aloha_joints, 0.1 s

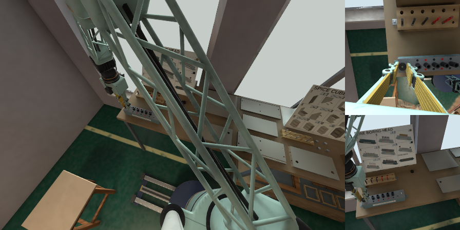R joints -60 50 95 0 36 71, 444 724 86, 0 0 -100, -18 -98 0, 29. Torso joints 225. Base. Camera 46 233 781, 52 18 -84, 33 -94 0
[-1.052, 0.864, 1.656, -0.003, 0.621, 1.235, 0.16, 0.225, 0.000, 0.000, 0.000]

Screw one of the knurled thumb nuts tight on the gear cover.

[-1.052, 0.863, 1.655, -0.003, 0.624, 1.584, 0.00, 0.225, 0.000, 0.000, 0.000]
